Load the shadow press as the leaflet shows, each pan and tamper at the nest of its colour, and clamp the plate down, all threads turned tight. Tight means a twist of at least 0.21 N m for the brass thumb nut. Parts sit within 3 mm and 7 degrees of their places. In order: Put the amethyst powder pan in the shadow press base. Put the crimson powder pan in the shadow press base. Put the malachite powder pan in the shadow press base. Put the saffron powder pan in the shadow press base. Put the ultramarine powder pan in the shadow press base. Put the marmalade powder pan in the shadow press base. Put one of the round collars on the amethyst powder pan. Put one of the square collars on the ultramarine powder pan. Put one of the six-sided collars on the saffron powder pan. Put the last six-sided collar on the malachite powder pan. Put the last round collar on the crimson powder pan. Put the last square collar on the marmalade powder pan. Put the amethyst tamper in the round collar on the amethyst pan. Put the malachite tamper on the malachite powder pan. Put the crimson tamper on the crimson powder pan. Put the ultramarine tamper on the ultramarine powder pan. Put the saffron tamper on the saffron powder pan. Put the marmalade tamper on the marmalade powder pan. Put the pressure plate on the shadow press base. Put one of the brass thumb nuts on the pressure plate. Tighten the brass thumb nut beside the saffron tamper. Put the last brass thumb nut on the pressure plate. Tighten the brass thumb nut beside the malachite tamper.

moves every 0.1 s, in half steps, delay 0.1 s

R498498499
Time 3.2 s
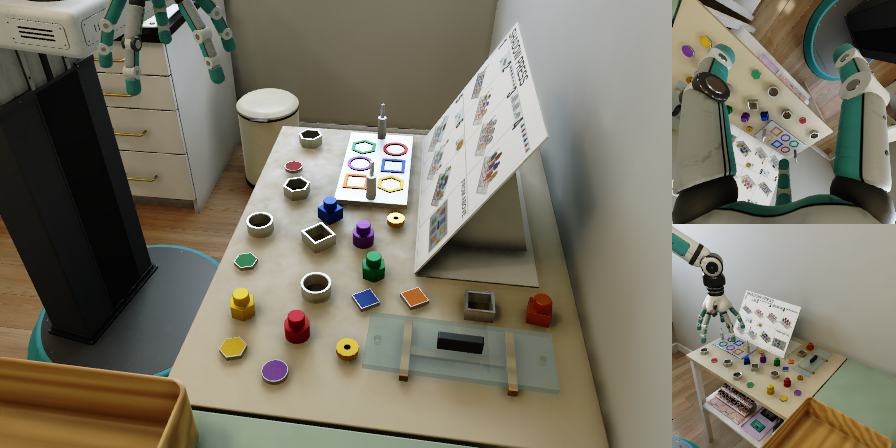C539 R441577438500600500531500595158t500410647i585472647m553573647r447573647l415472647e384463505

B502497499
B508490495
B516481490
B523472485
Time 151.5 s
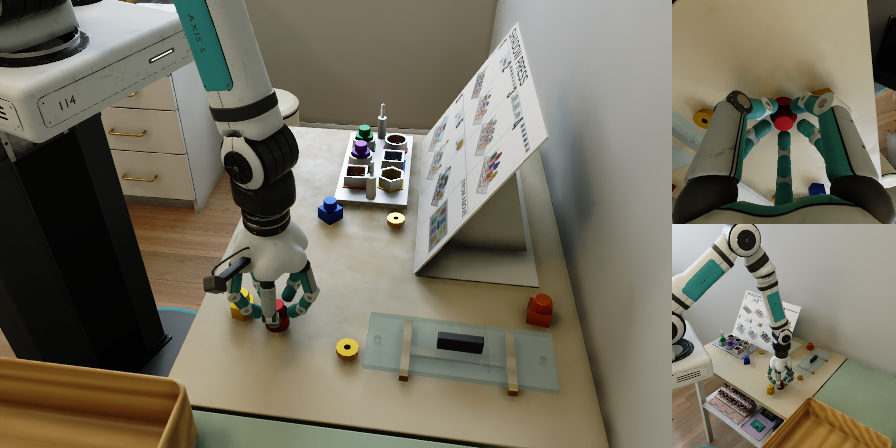C539 R476648388499600500501500600035t500474646i524492647m515520646r485521646l476492646e445491410

Rt500503500i496501500m498498501r501497500l502500501
Rt500507500i493502500m496495501r504495500l505502501
Rt500510500i490503500m494493500r506492500l509503500
Rt500505500i495502500m496495500r503496500l505502500
Rt500505500i495502500m496495500r503496500l506502500
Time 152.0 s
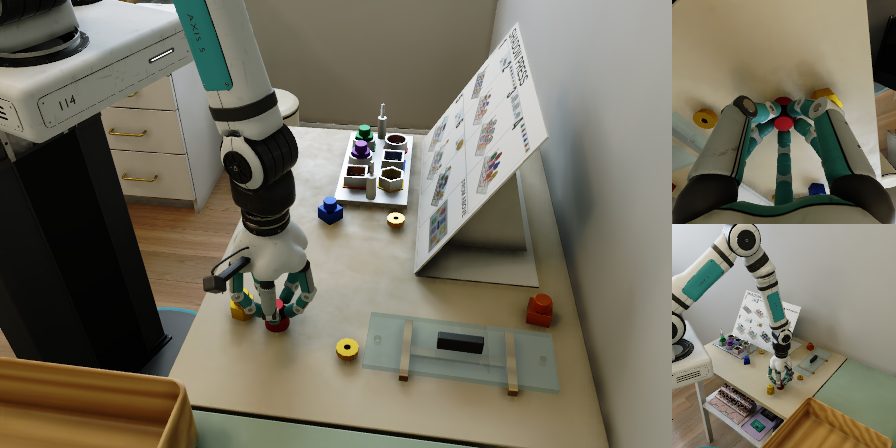C539 R476648388499600500501500600022t500482647i517494647m511516647r489516647l482494647e444491410

Rt500503499i495502498m497496498r502496498l504501498
Rt500508496i488504494m493491494r507491494l511503494
Rt500512492i483505488m489485488r510485489l517505489
R498494499t500513492i482506488m489484488r511485489l518506489
R497486501t500512493
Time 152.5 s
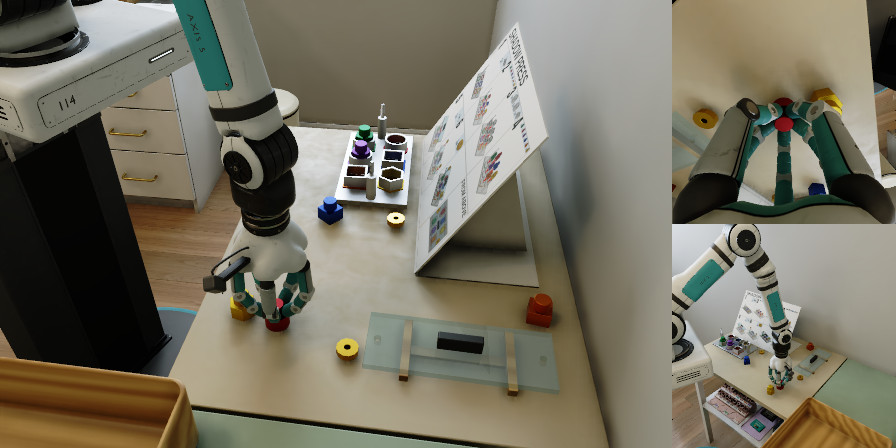C539 R476648388499600500501500600018t500483646i516495646m510514646r489514646l483495646e444491410

R501478507m490486490l517506490
R507474520500498500500
R513474534
R521474550500496500500
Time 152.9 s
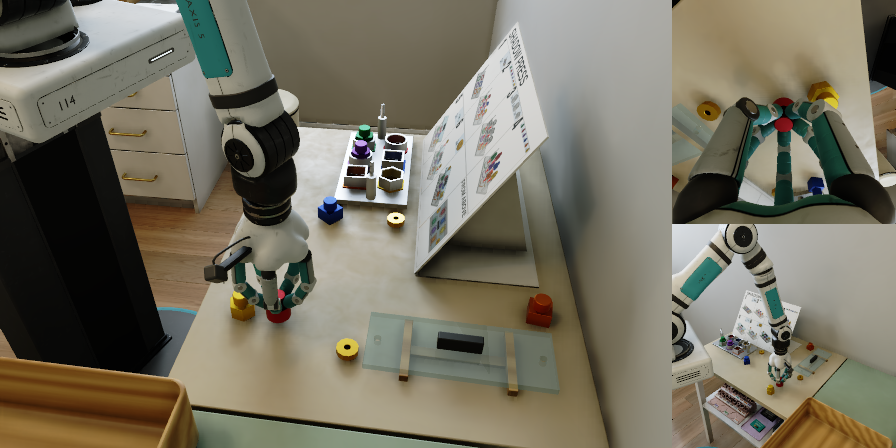C539 R477644391499600500500500600018t500483646i516495646m510514646r490514646l483495646e443487414

R528474563
R533472574501496498500
R535472583501494498500
R537472588500494500500
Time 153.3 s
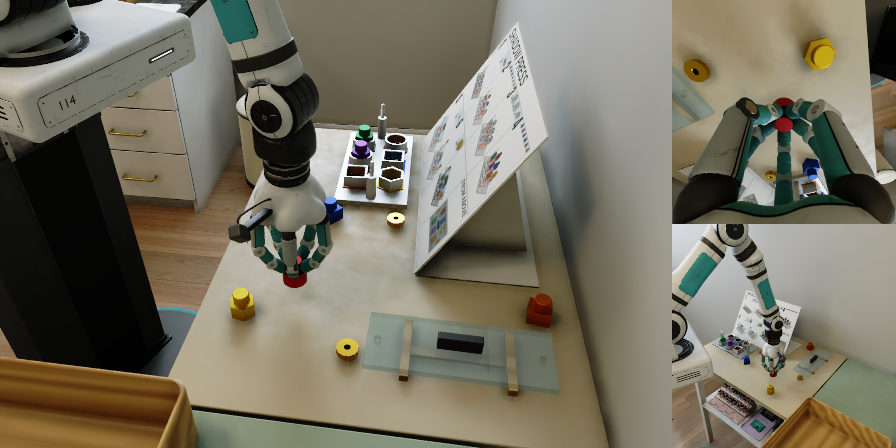C539 R484638406500600500497500600018t500483646i516495646m510514646r490514646l483495646e444483426

R539472592502494501500
R541472593503492499500
R540472590501492498500
R539472592501492498500
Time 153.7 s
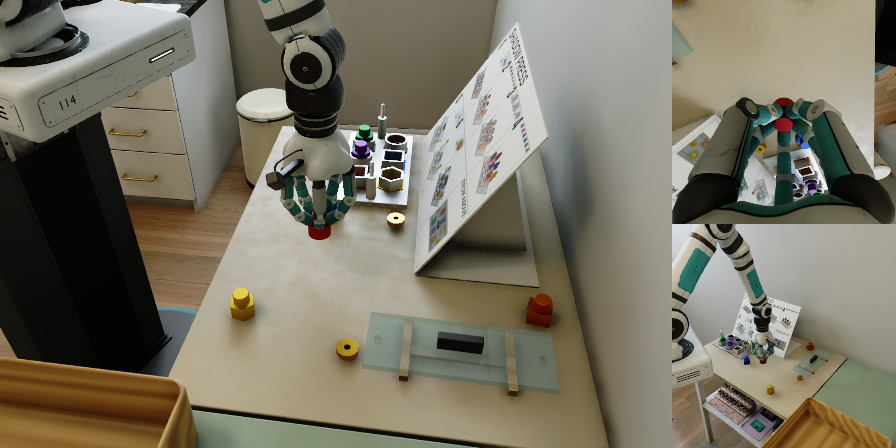C539 R493632427500600500491500600018t500483646i516495646m510514646r490514646l483495646e444480438

R539472592503492499500
R539470592502492501500
R540470590500492500500
R540472590501492498500
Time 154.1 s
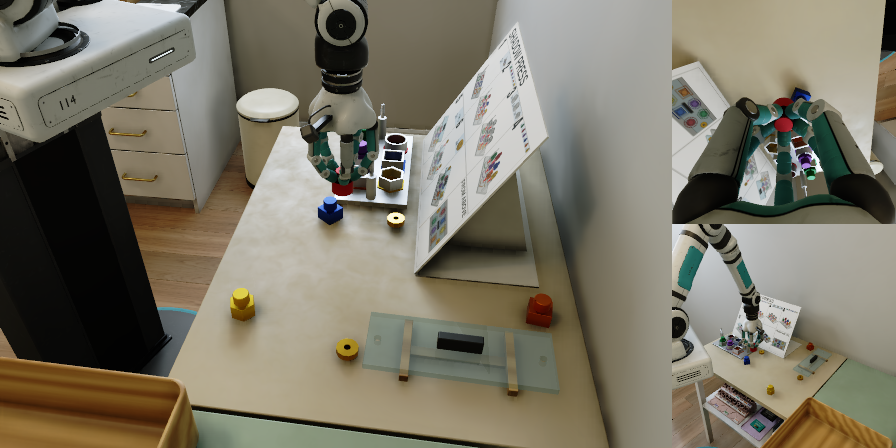C539 R501627445500600499486500599018t500483646i516495646m510514646r490514646l483495646e444480447

R539472592503492499500
R539472592503492499500
R539472592503492499500
R539472592500494500500
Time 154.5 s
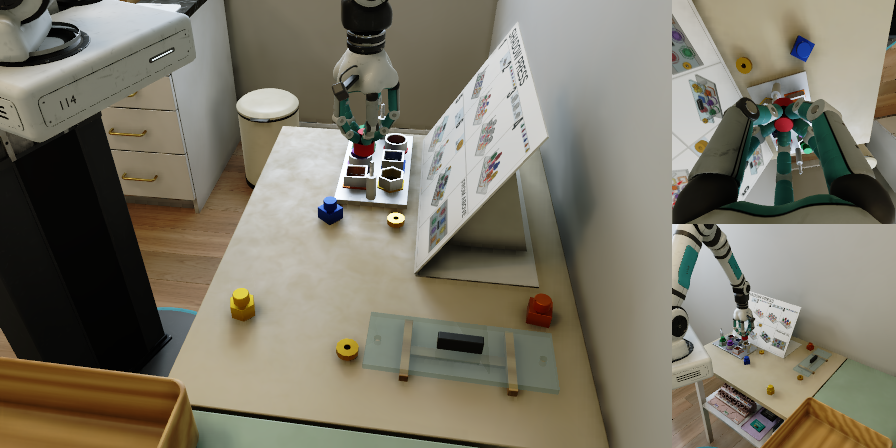C539 R512620468500600500479500598018t500483646i516495646m510514646r490514646l483495646e445481458

R539474592500494500500
R541482593503492499500
R539494587503494499500
R535514578501494498500
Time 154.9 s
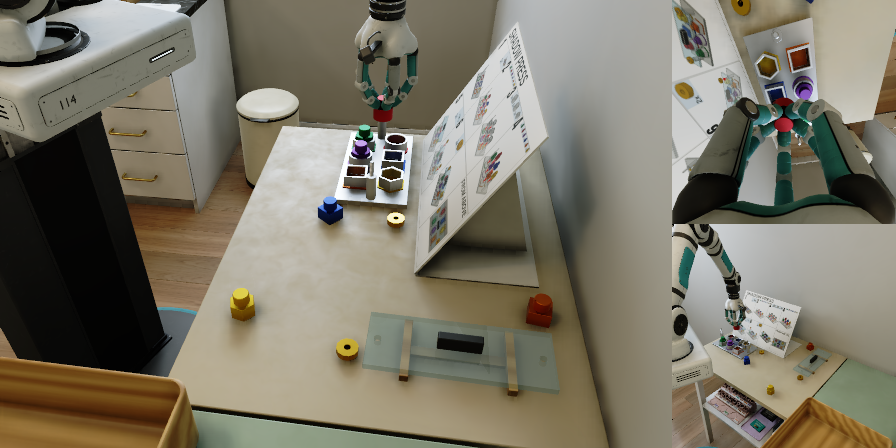C539 R520616487500600500474500597018t500483646i516495646m510514646r490514646l483495646e448485465

R527534564
R518552546501496498500i483505490l517505489
R510560528501496498500
R504562514
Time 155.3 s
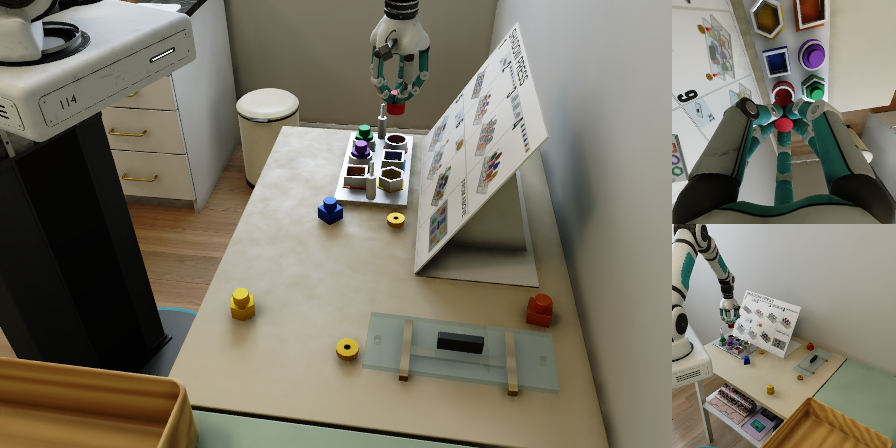C539 R528625502500600499470500596018t500483646i516495646m510514646r490514646l483495646e456497474

R500552504500498500500
R499536502
R497520501
R496506498
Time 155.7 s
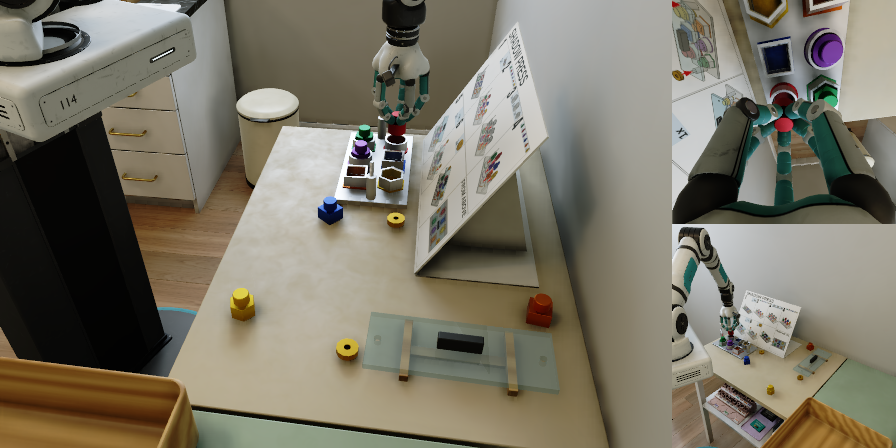C539 R528636504500600499469501595018t500483646i516495646m510514646r490514646l483495646e460503476

R496500498501500498500
hold
hold
hold
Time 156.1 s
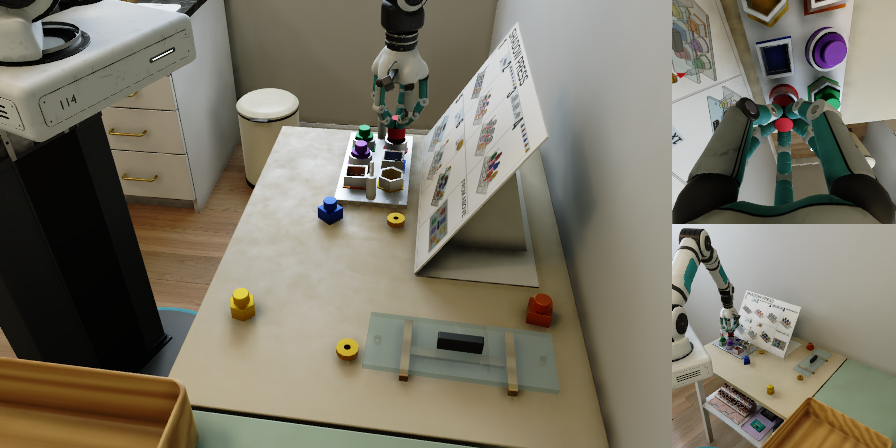C539 R528637504501600500469500595018t500483646i516495646m510514646r490514646l483495646e460503476

R498498499
R498504499
R496508498
R498508499
R498506499
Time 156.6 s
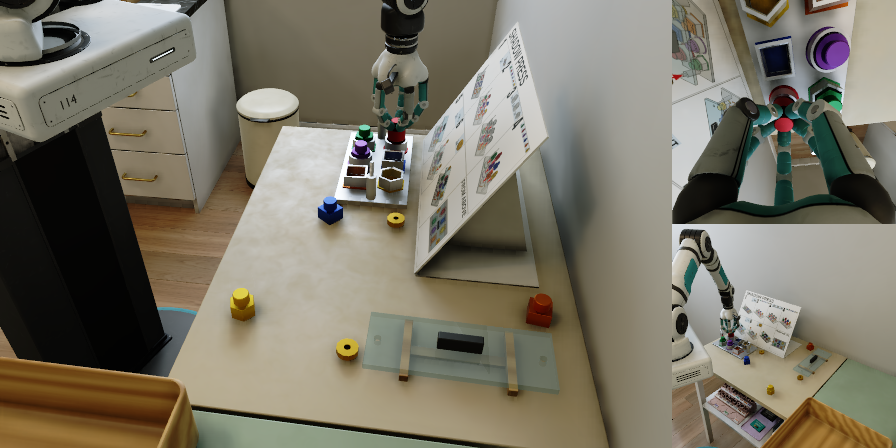C539 R528639504500600500469500595018t500483646i516495646m510514646r490514646l483495646e461504476

R498506499
R498506499
R496506500
R496506500
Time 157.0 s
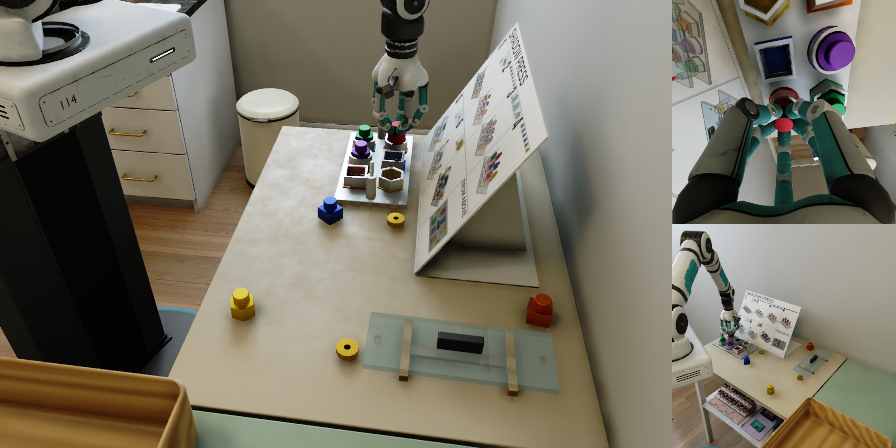C539 R528641504500600500469500595018t500483646i516495646m510514646r490514646l483495646e461505476

R498506499
R498506499
R498506499
R498504499
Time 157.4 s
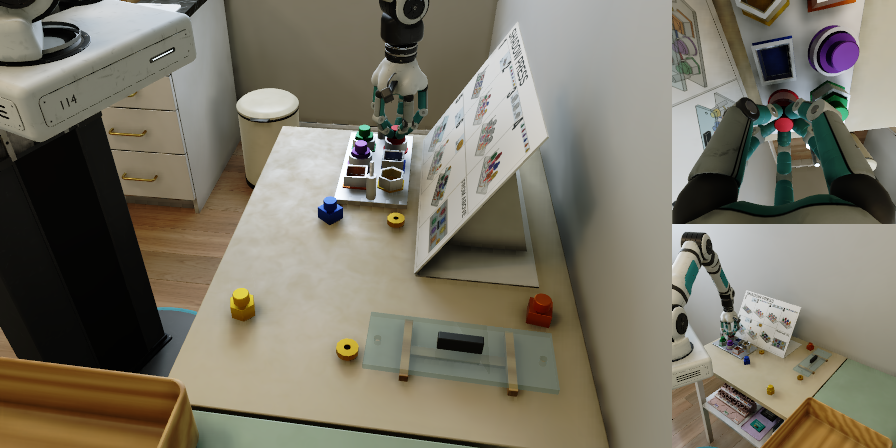C539 R528643503500600500469500595018t500483646i516495646m510514646r490514646l483495646e462507477

R498502499
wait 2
Rt500507496i490504494m493491494r506491494l510503494
R498496499t500501499i498501499m499498499r501498499l502500499
Rt500499500i501500500m500501500r500501500l499500500
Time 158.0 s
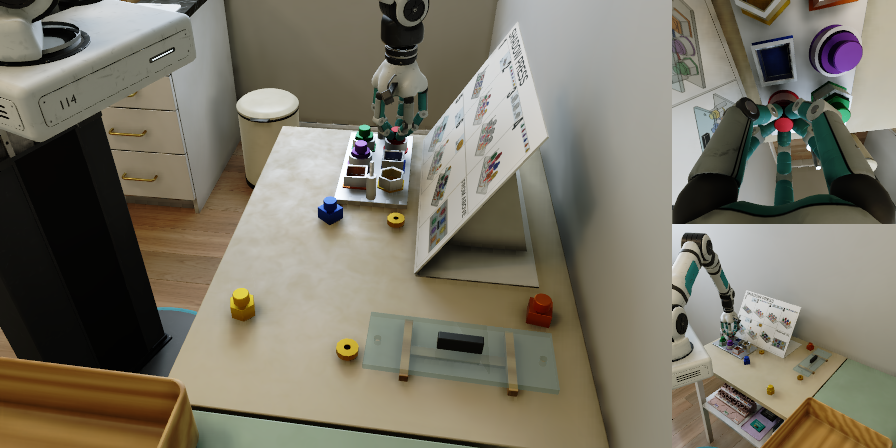C539 R528643503500600500469500595018t500483646i516495646m510514646r490514646l483495646e462507477

R498496499m500501500r500501500
R498494499t500499500i501500500m500501500r500501500
R498490499m501500500r500501500l499500500
R496476498t500496499i504499499m502503499r498503499l496499499
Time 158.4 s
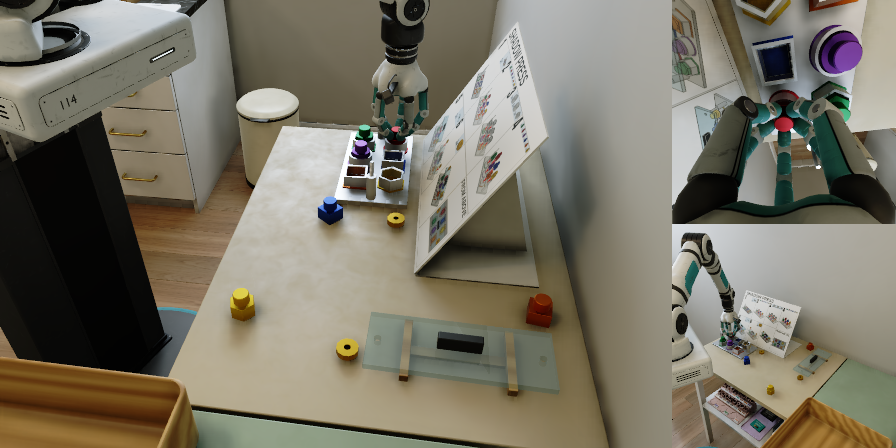C539 R529643503500600500469500595023t500481646i518494647m511516647r489516647l481494646e462506477

R494462494t500494500i507498500m505506500r496505500l493497500
R480456473t500494500m504505500l494498500
R463460446r497503501l497499501
R452466424m501501500
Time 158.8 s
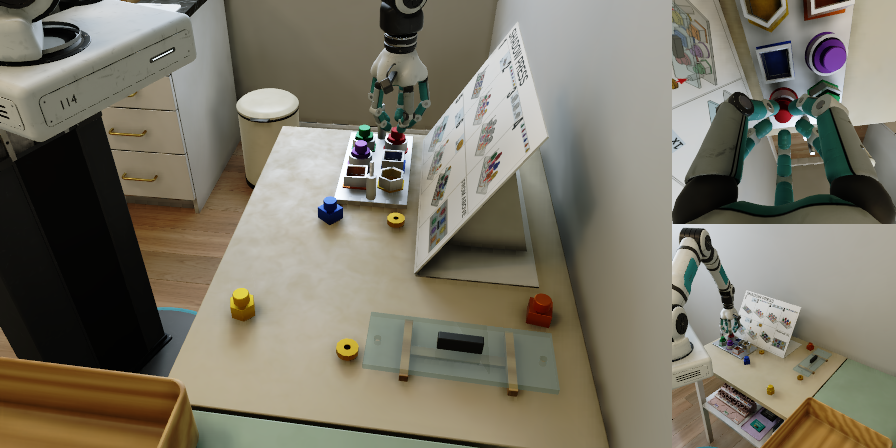C539 R527636501501600500469500595033t500476646i523493647m515520647r486520646l476492646e459501475

R444476413
R443482408
R441484407
R440488409499502502500
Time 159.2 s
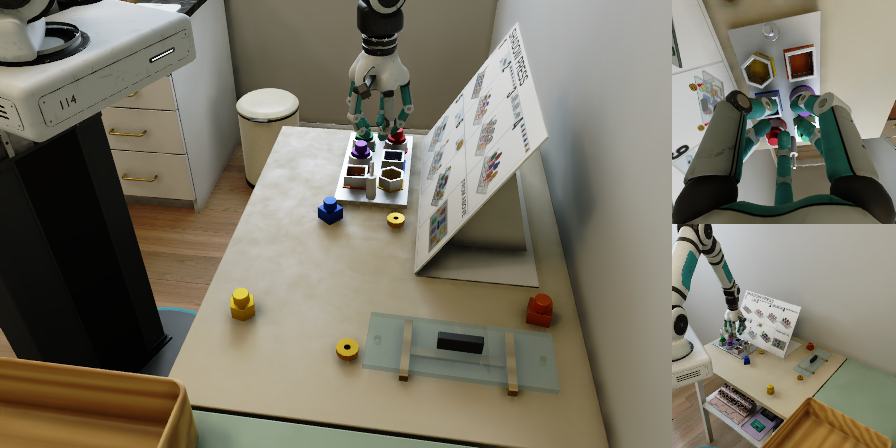C539 R514630480501600500469500595036t500474646i525492647m515521647r485521647l476492647e451487462

R440492409
R440502409
R443514412
R455532428
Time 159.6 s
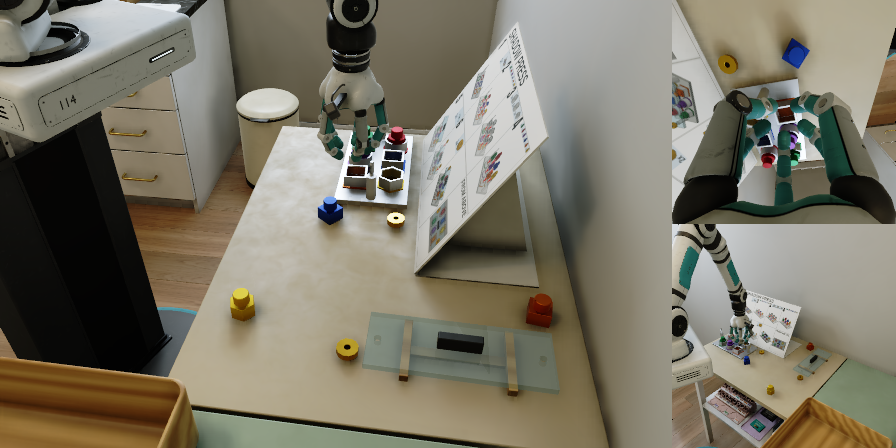C539 R503630462500600500470500595036t500474646i525492647m516521647r485521647l476492647e447482455

R467546448
R481544472
R492532489
R496516498500502500500
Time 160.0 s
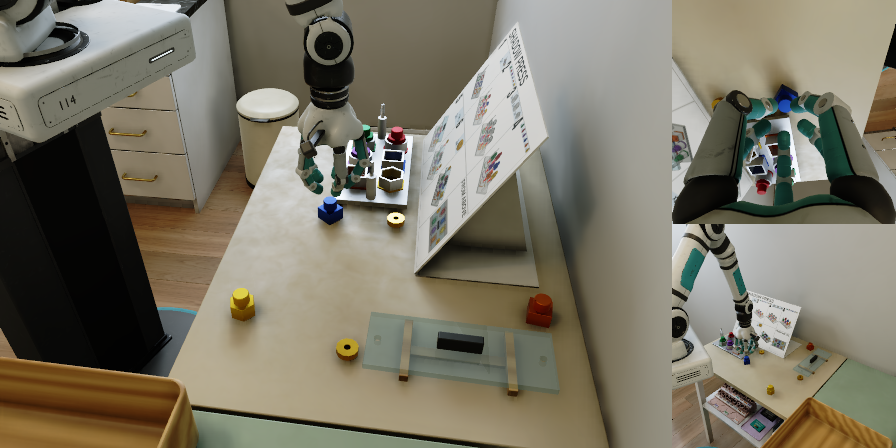C539 R495639450500600500470500595036t500474646i525492647m516521647r485521647l476492647e451485449

R496504500
hold
hold
hold
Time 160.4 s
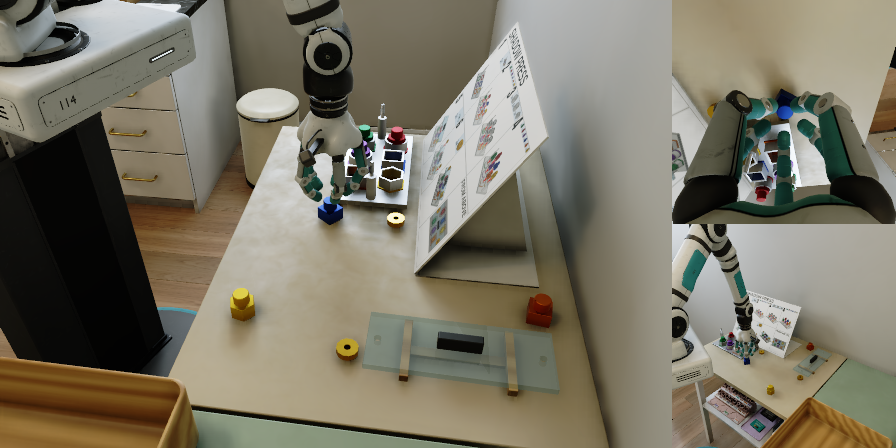C539 R495641450500600500471500596036t500474646i525492647m516521647r485521647l476492647e452486449

R497510501500498500500
R496520503
R496524503
R496522503
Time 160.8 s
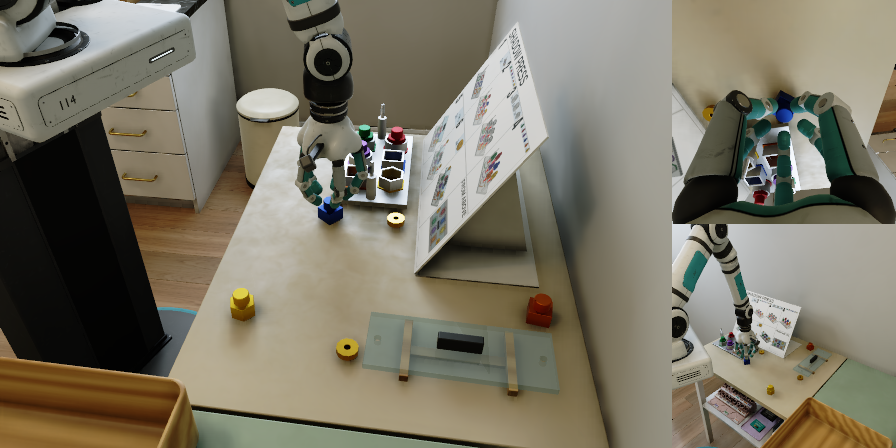C539 R495644450500600500470500595036t500474646i525492647m516521647r485521647l476492647e453488449

R497516501
R497512501
R498506499
hold
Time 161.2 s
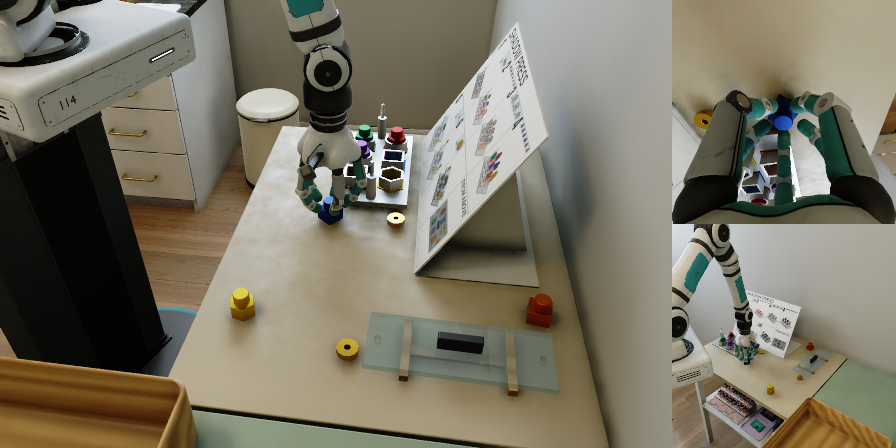C539 R495648451500600500470500595036t500474646i525492647m516521647r485521647l476492647e456491449

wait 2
Rt500503501i496501500m498497500r502497500l504501500
Rt500506501i493502500m496495500r504494500l507502500
Rt500509500i490503500m494492500r506491500l510503500
Rt500506500i494502500m496496500r503495500l505502500
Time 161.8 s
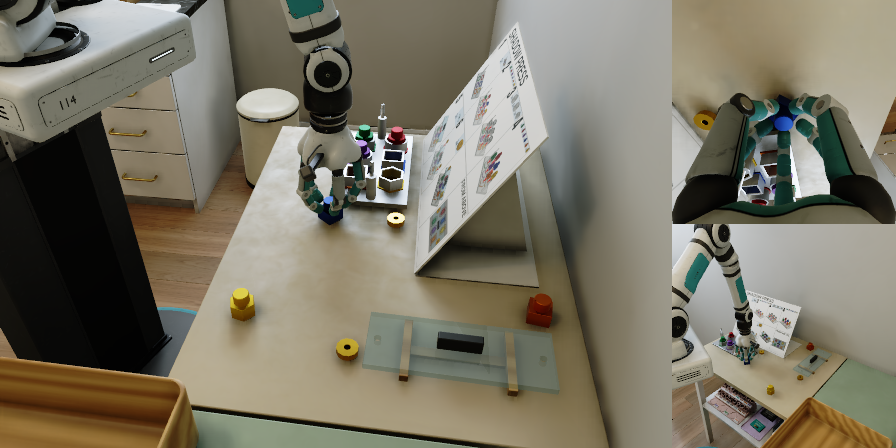C539 R495648451500600500470500595025t500480647i520493647m513517647r488517647l481494647e456491449

Rt500506499i494502499m496496499r504495499l505502499
Rt500503498i495502497m497496497r503496497l505502497
Rt500508495i488504493m493490493r507490493l512504493
Rt500512493i482506489m490485490r511485489l518505489
